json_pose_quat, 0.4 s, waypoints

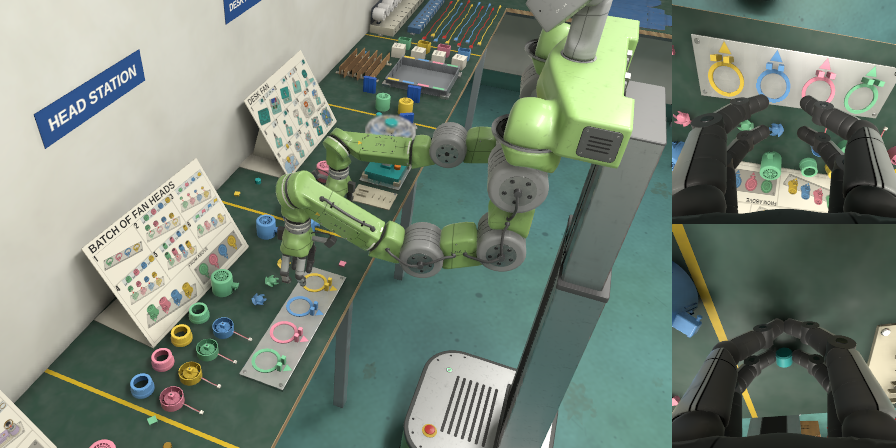R 579 -130 19, -1 0 -100, -9 -100 0, 0, tips 19 -6 147, 18 7 147, -18 16 146, -18 -16 146. L 520 279 154, 0 0 -100, -12 99 0, 30, tips 18 23 146, 18 -23 147, -18 -23 147, -18 23 146. Base. Camera 58 1236 1197, 28 -72 -64, -92 -38 3
{"right": {"position": [0.579, -0.130, 0.019], "rotation": [0.001, -0.999, 0.047, 0.007], "gripper": 0.000, "thumb": [0.019, -0.006, 0.147], "index": [0.018, 0.007, 0.147], "middle": [-0.018, 0.016, 0.146], "ring": [-0.018, -0.016, 0.146]}, "left": {"position": [0.520, 0.279, 0.154], "rotation": [0.001, -0.061, 0.998, 0.000], "gripper": 0.030, "thumb": [0.018, 0.023, 0.146], "index": [0.018, -0.023, 0.147], "middle": [-0.018, -0.023, 0.147], "ring": [-0.018, 0.023, 0.146]}, "base": [0.000, 0.000, 0.000]}

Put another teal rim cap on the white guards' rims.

{"right": {"position": [0.576, -0.129, 0.053], "rotation": [-0.001, -1.000, 0.023, -0.002], "thumb": [0.019, -0.003, 0.145], "index": [0.018, 0.002, 0.144], "middle": [-0.018, 0.012, 0.145], "ring": [-0.018, -0.014, 0.145]}, "left": {"index": [0.018, -0.024, 0.146], "middle": [-0.018, -0.023, 0.146]}}
